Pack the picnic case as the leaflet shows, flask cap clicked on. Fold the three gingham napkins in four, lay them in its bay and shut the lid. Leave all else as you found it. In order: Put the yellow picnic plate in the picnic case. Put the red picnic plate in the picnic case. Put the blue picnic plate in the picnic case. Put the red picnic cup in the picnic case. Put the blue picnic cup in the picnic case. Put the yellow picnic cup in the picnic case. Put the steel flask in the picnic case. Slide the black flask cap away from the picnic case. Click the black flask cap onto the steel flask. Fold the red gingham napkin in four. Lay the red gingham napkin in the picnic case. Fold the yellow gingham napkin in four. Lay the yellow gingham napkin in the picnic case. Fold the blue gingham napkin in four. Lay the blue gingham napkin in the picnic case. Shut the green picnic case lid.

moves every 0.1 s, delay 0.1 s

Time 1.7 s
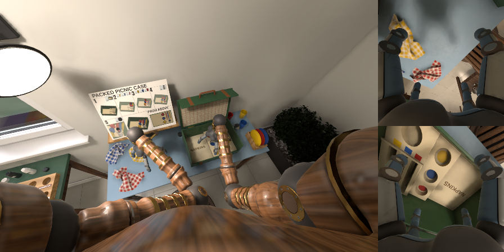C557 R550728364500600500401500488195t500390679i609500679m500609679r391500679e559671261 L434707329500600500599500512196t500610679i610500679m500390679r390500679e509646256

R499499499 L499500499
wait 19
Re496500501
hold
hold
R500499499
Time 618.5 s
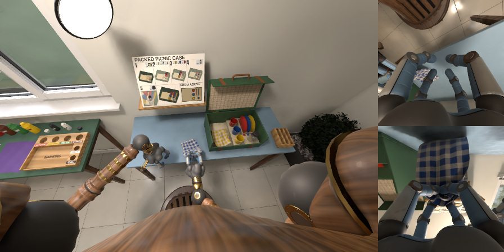C557 R510710332490518598428431505005t500486673i510496672m499511672r491501671e588654201 L455710321518598502408517464040t500530679i529500679m500471679r471500679e375650242

R500479505
R501479503
R502479503
R503478502500500500500
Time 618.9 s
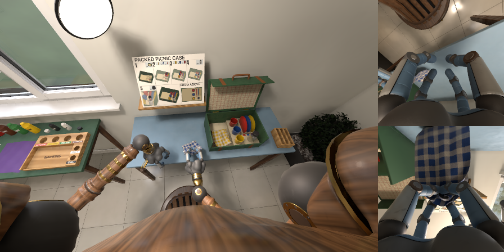C557 R510700335490519598428431506005t500486673i510496672m499511672r491501671e586653197 L455710321518598502408517464040t500530679i529500679m500471679r471500679e375650242

R503478501499500500500
R503477500
R503477499r527499480
R503478499500500500500
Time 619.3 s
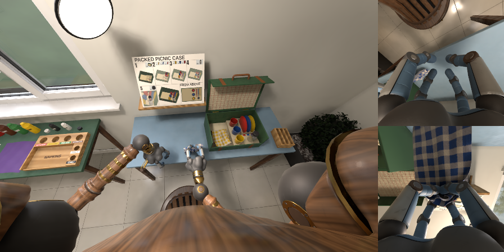C557 R511691336490521597428431507005t500486673i510496672m499511672r491501671e585650192 L455710321518598501408517464040t500530679i529500679m500471679r471500679e375650242

R505479499
R507481499
R509482499500500500500
R512484498
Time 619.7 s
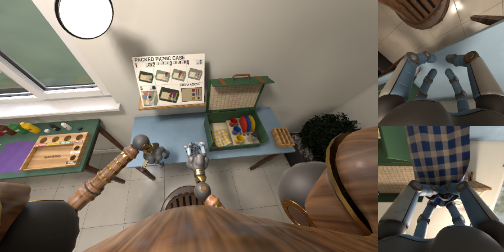C557 R512682336490521597427432507005t500486674i510496672m500511672r491500671e585648189 L455710321518598502408517464040t500530679i529500679m500471679r471500679e375650242

R514486497
R516487497e504491489
R518489497e505490489
R520491496
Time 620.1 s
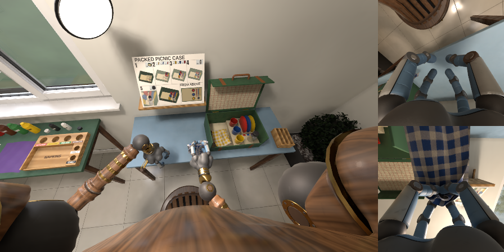C557 R518675335490521597427432508005t500486674i510496672m500511672r491500671e588644185 L455710321518598502408517464040t500530679i529500679m500471679r471500679e375650242

R521491496
R521492496
R521492496
R521492497
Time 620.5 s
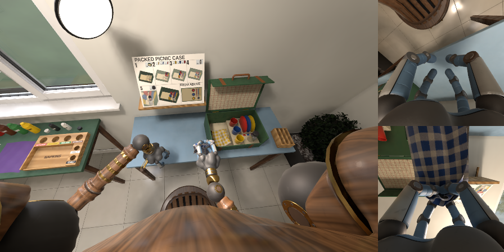C557 R526672334490521597427432508005t500486674i510496672m500511672r491500671e592639181 L455710321518598502408517464040t500530679i529500679m500471679r471500679e375650242

R521493497501501500500
R521494498
R522495499
R522496500
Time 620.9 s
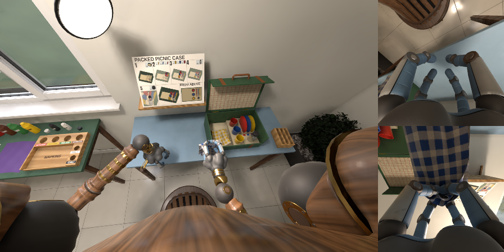C557 R536669332490521597427432507005t500486674i510496672m500511672r491500671e596634177 L455710321518598502408517464040t500530679i529500679m500471679r471500679e375650242

R522498500
R522499501
R522499501
R523499501
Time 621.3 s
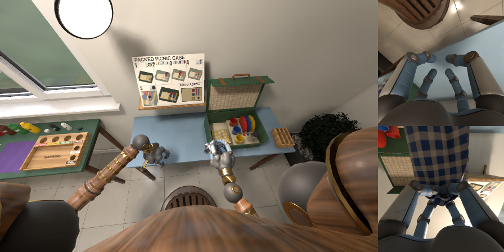C557 R545668333490521597428432507005t500486674i510496672m500511672r491500671e600629175 L455710321518598502408517464040t500530679i529500679m500471679r471500679e375650242

R523499501e509492498
R522500502
R522500503
R522500503
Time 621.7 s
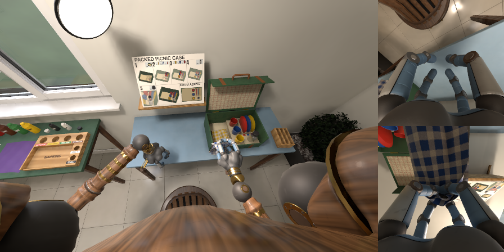C557 R555667334490521597428431507005t500486674i510496672m500511672r491500671e604626174 L455710321518598502408517464040t500530679i529500679m500471679r471500679e375650242

R521501503
R521502504
R520502505
R518502505
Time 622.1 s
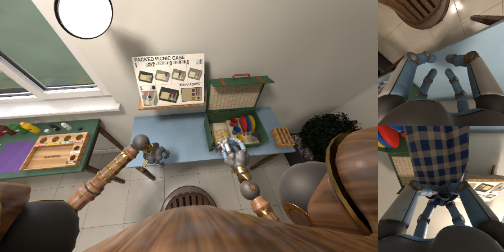C557 R565668335490521597427432507005t500486674i510496672m500511672r491500671e606624173 L455710321518598502408517464040t500530679i529500679m500471679r471500679e375650242

R517502505e507499504
R514501505
R510501504
R507501502
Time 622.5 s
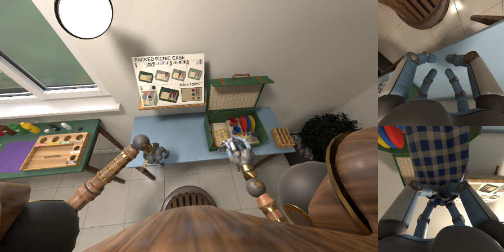C557 R572669338490521597428431507005t500486674i510496672m500511672r491500671e608624175 L455710321517598502408517464040t500530679i529500679m500471679r471500679e374650242

R505501501
R503500500
hold
hold
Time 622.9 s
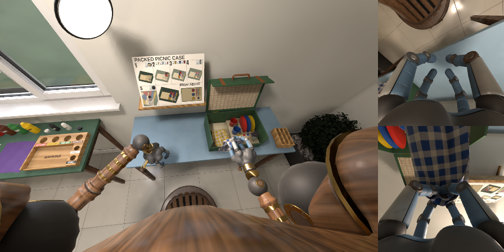C557 R574669339490521597427432507005t500486674i510496672m500511672r491500671e608624175 L455710321517598502408517464040t500530679i529500679m500471679r471500679e375650242

hold
hold
hold
hold
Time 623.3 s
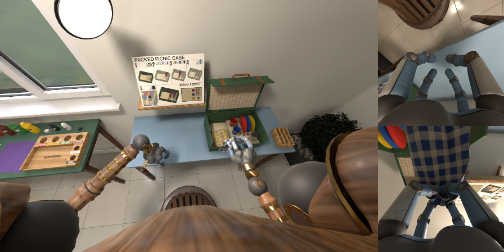C557 R574669339491521597427432507005t500486674i510496672m500511672r491500671e608624175 L455710321517598502408517464040t500530679i529500679m500471679r471500679e374650242

hold
hold
hold
hold
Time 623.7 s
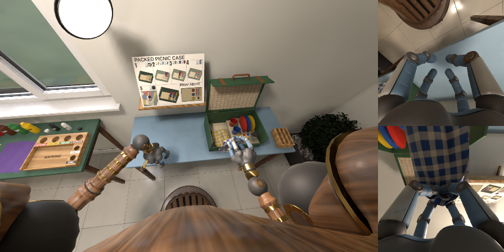C557 R574669339491521597427432507005t500486674i510496672m500511672r491500671e608624175 L455710321517598502408517464040t500530679i529500679m500471679r471500679e375650242

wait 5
R500502501
R499504502
R498506503499500500500
R497507504498500500500
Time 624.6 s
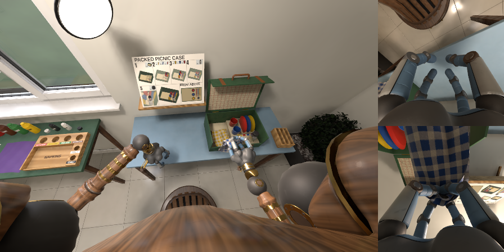C557 R574671340491521597428432508005t500486674i510496672m500511672r491500671e608625176 L455710321517598502408517464040t500530679i529500679m500471679r471500679e375650242

R497509507498500500500
R498510509497500500500
R497510512496500500500
R496511514496500499500
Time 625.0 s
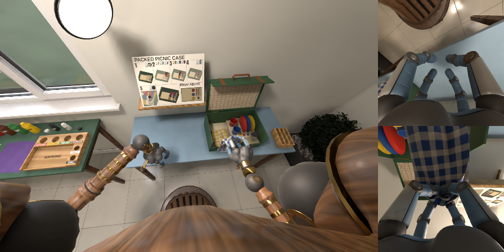C557 R573675344490525596428432510005t500486674i510496672m499511672r491500671e617626183 L455710321517598502408517464040t500530679i529500679m500471679r471500679e375650242

R497510516495500499500
R497509517495500500500
R497507517494500500500e529502540
R498507517493500499500e530500542
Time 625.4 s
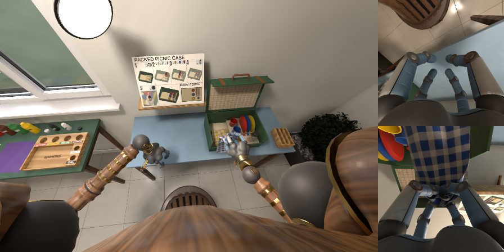C557 R571680351490532594427433515005t500486673i510496672m499511672r491500671e629628197 L455710321517598502408517464040t500530679i529500679m500471679r471500679e374650242

R498506516493500499500e525499541
R498506516493501499500e521499539
R498506515493501499500
R498506515492500499500
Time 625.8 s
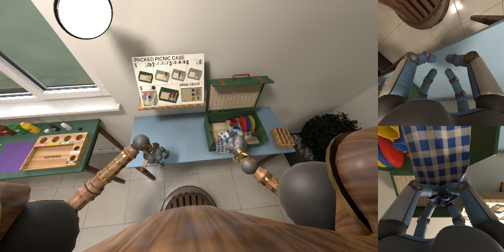C557 R571684359491542590427436522005t500486673i510496672m499511672r491500671e640628215 L455710321517598501408517464040t500530679i529500679m500471679r471500679e374650242

R498506515492500499500
R498506515492500499500
R498506516492500499500
R497506517493500499500t500519487e504504532
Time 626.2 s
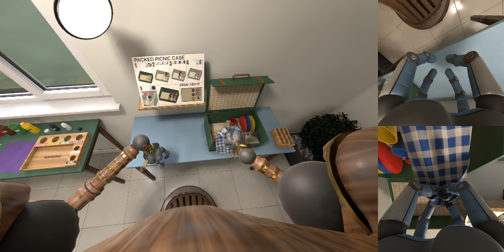C557 R570688366491553585426440530005t500486673i510496672m499511672r491501671e646628231 L455710321517598502408517464040t500530679i529500679m500471679r471500679e374650241

R497506517493500499500e497509525
R498506517492500499500r527499479e498507527
R498507517492500499500e500503533
R497507518493500499500e496506530
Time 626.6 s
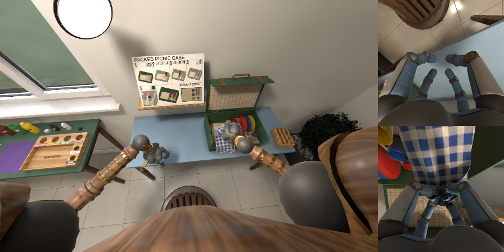C557 R569691374492562578425445536005t500486673i510496672m499511672r491501672e647630244 L455710321517598502408517464040t500530679i529500679m500471679r471500679e374649241

R498507519493501499500e491511524
R498507518492500499500t500519487e492508526
R497508518492500499500e496502531
R497508518493500499500
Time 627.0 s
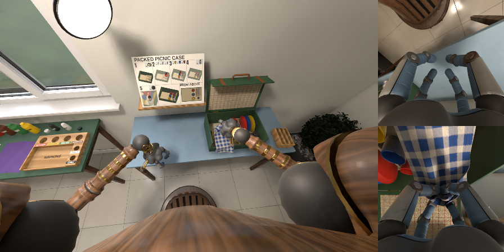C557 R568695382492571570424450543005t500486673i510496672m499511672r491501672e645633256 L455710321517598502408517464040t500530679i529500679m500471679r471500679e374650241

R497508518494500499500m500471478e490507525
R498507518494500499500e484514519
R498508518494500499500
R497508518495500499500
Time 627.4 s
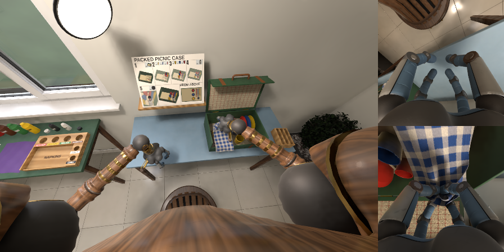C557 R568699389493577563424455547005t500486673i510496672m499511672r491501672e641636267 L455710320517598501408517464040t500530679i529500679m500471679r471500679e374649241

R497508518495501499500e485509521
R498508518495501499500i472504478e480515516
R498508516495500499500e484510517
R498507514496500500500e491502519
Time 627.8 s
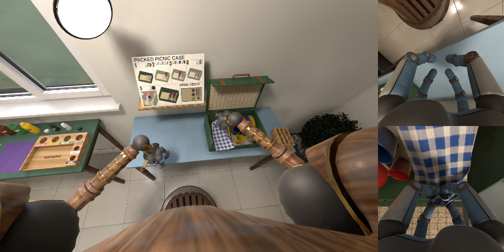C557 R567704399495583555423461551005t500486673i510496672m499511672r491501672e635639276 L455710320517598502408517464040t500530679i529500679m500471679r471500679e374649241

R498505511497500500500e494499518
R499503509498500499500
R499502506498500499500
R499501504
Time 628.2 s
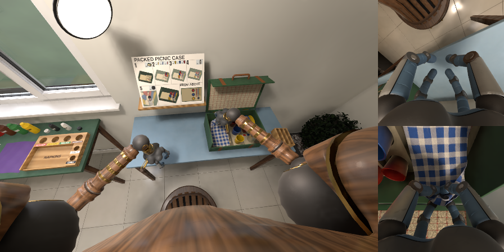C557 R566707404495586551423464553005t500486673i510496672m499511673r491501672e632639284 L455710320517598502408517464040t500530679i529500679m500471679r471500679e374649241

R500501502
hold
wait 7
R499499498
hold
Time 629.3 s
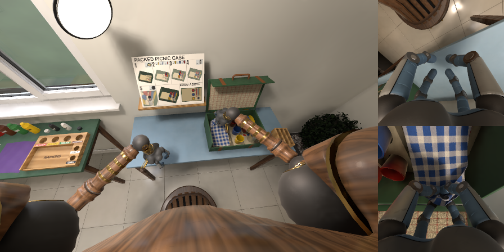C557 R566707405495586550423465553005t500486673i510496672m499511673r491501672e631639285 L455710320517598502408517464040t500530679i529500679m500471679r471500679e374649241

hold
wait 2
R500497500
R500496501
R500496501
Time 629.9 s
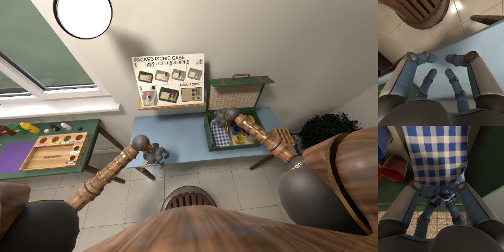C557 R566707405495586550423465553005t500486673i510496672m499511673r491501672e631639286 L455710320517598502408517464040t500530679i529500679m500471679r471500679e374649241

R500495501
R500494502501500500500
R500494502
R500495501501500501500
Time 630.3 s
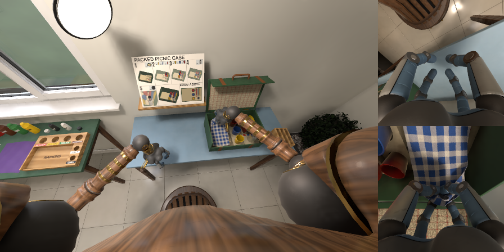C557 R566705406495586551423465553005t500486673i510496672m499511673r491501672e632639286 L455710320517598502408517464040t500530679i529500679m500471679r471500679e374649241

R500496500
R500499499
R500501498499500500500
R501503496498500501500
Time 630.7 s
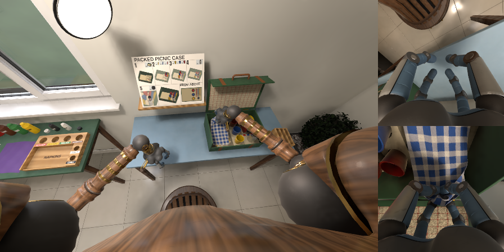C557 R566704406494586551423463553005t500486673i510496672m499511673r491501672e632638286 L455710320517598502408517464040t500530679i529500679m500471679r471500679e374649241

R501504494498499501500
R501505493498499502500
R501505492497499502500
R501505491496499502500
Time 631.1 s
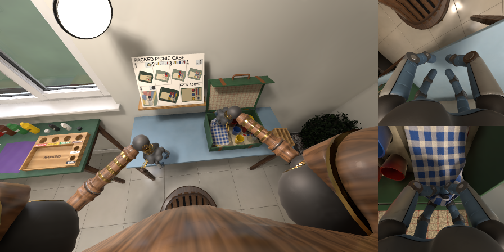C557 R566706405493587549423464553005t500486673i510496672m499511673r491501672e633638285 L455710320517598501408517464040t500530679i529500679m500471679r471500679e374649241

R501505489496499503500
R501504488495500502500
R501504487495500502500
R501504487495499502500
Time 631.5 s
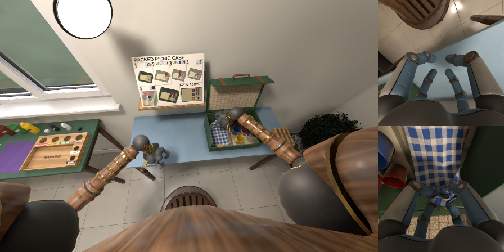C557 R567709400489589544424464554005t500486673i510496672m499511673r491501672e634638284 L455710320517598502408517464040t500530679i529500679m500471679r471500679e374649241

R502503487495499502500t500519487
R501503486495499501500
R500503486495499501500m501471477
R500502486496499502500r528499478
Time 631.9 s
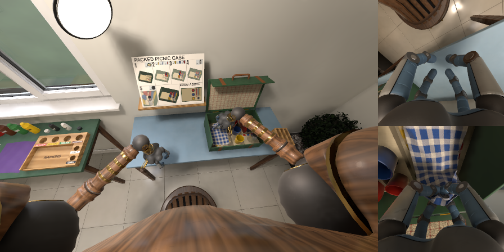C557 R567711394486592536425466556005t500486673i510496672m499511673r491501672e635637282 L455710320517598502408517464040t500530679i529500679m500471679r471500679e374649241

R501502486496500502500
R501502485495500501500
R501502485495499501500
R501503486496499501500
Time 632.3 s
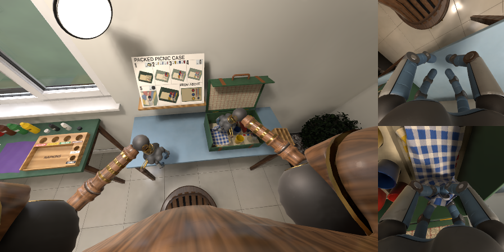C557 R568712389484594531425468558005t500486673i510496672m499511673r491501672e637636280 L455710320517598502408517464040t500530679i529500679m500471679r471500679e374649241

R501504486496499501500e503496500
R500505486495499501500
R501505487495500500500
R500505488495500500500e497504499
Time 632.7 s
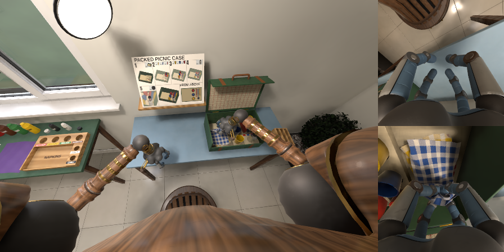C557 R568714382482595524425470559005t500486673i510496672m499511673r491501672e638635279 L455710320517598501408517464040t500530679i529500679m500471679r471500679e374649241

R500505490496500500500e494508496
R500504491497499500500e492510495
R500503492498499500500e492509495
R500502494498500500500
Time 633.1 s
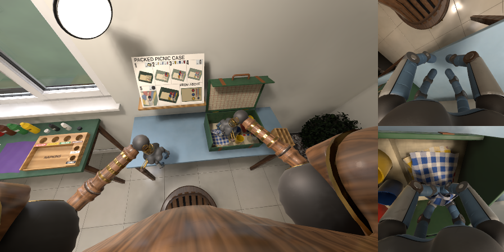C557 R568717377481597518425474560005t500486673i510496672m499511673r491501672e636638276 L455710320517598502408517464040t500530679i529500679m500471679r471500679e374649241

R499501496
hold
hold
hold
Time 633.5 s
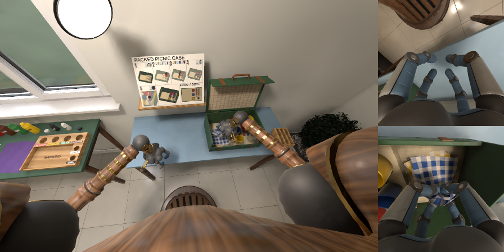C557 R568718376481597516425475561005t500486673i510496672m499511673r491501672e635639275 L455710320517598502408517464040t500530679i529500679m500471679r471500679e374649241

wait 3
R500499499
hold
hold
R500500498
R500502497
R500503495
R501504494499500499500
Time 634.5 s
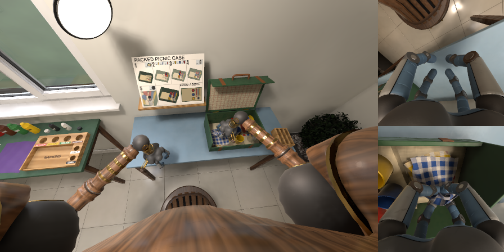C557 R568719375481597516424475561005t500486673i510496672m499511673r491501672e635639275 L455710320517598502408517464040t500530679i529500679m500471679r471500679e374649241

R501506493
R501507492499500499500
R502507492
R502508493500500499500
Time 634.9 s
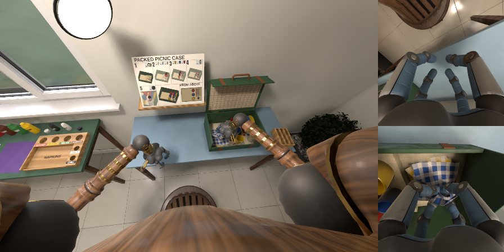C557 R569722372482597515424477561005t500486673i510496672m499511673r491501672e635640274 L455710320517598501408517464040t500530679i529500679m500471679r471500679e374649241

R501508493499500499500
R501508493499500498500
R502509494
R501509495500500498500
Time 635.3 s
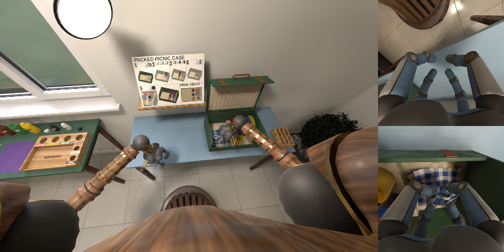C557 R570725370484598514424479561005t500486673i510496672m499511673r491501672e635641272 L455710320517598502408517464040t500530679i529500679m500471679r471500679e374649241

R501508495
R501506495499500499500
R501504497
R500503498
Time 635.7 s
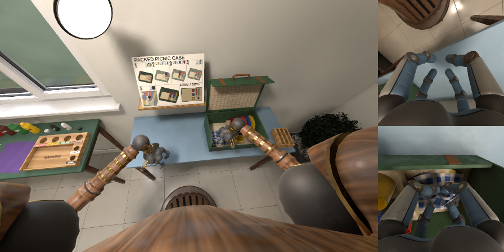C557 R570729368486598513423481561005t500486673i510496672m499511673r491501672e634641271 L455710320517598502408517464040t500530679i529500679m500471679r471500679e374649241

R500501498
hold
hold
hold
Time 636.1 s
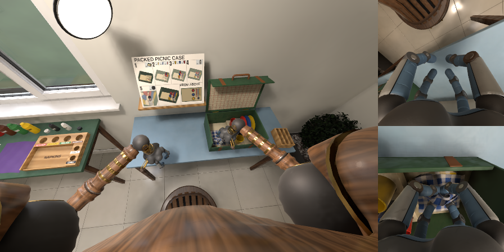C557 R571730367486598513423481561005t500486673i510496672m499511673r491501672e634642271 L455710320517598502408517464040t500530679i529500679m500471679r471500679e374649241

hold
Rt500517489i475504482m501474481r525499481
Rt500507496i489504493m501487492r511499493
Rt500494503i508504504m501506503r492499504
Rt500490505i514504507m501513506r486499506
Rt500488505i518504507m501516506r482499507
Rt500492503i512501504m500511504r488500504
Ri505500501m500504501r495500501
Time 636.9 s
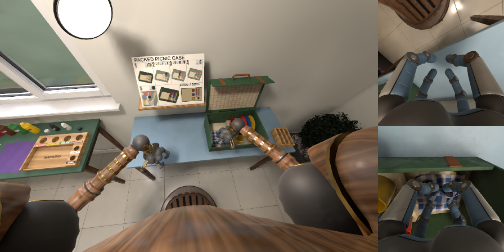C557 R571730367486598513423481561026t500477678i522500678m500522678r479500678e634642271 L455710320517598502408517464040t500530679i529500679m500471679r471500679e374649241

Rt500500499
Rt500501500i499500500
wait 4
R500498497
R500496496
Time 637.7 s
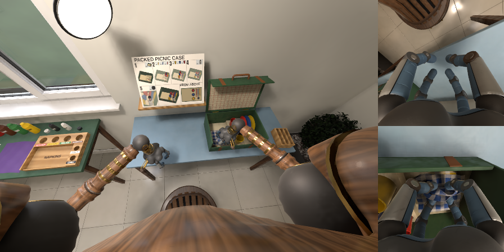C557 R571730367486598513423481561032t500474679i526500679m500526679r474500679e634642271 L455710320517598502408517464040t500530679i529500679m500471679r471500679e374649241

R500495495
R501494493500500499500
R501493492
R501491492
